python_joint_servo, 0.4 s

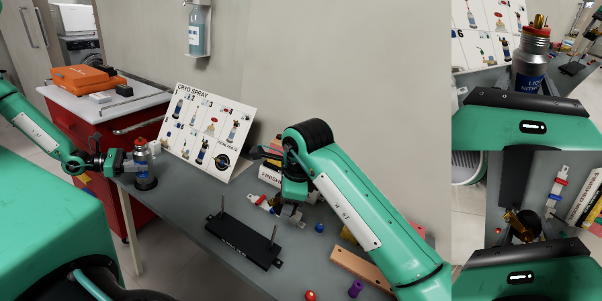R joints 66 58 -51 123 -100 103 -50, 514 -279 177, 20 6 -98, 93 30 20, 57. L joints -65 125 17 122 -84 -49 -16, 538 215 97, 66 -75 -8, -75 -66 0, 61. Torso joints 545. Base. Camera 49 -330 591, 76 37 -53, 47 -88 7
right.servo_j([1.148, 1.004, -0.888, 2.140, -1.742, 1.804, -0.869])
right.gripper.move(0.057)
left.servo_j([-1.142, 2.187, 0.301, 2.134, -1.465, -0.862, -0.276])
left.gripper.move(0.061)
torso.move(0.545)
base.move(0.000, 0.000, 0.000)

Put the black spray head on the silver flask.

right.servo_j([1.316, 0.796, -1.053, 2.163, -1.802, 1.772, -0.436])
right.gripper.move(0.047)
left.servo_j([-1.142, 2.186, 0.300, 2.133, -1.464, -0.860, -0.270])
left.gripper.move(0.051)
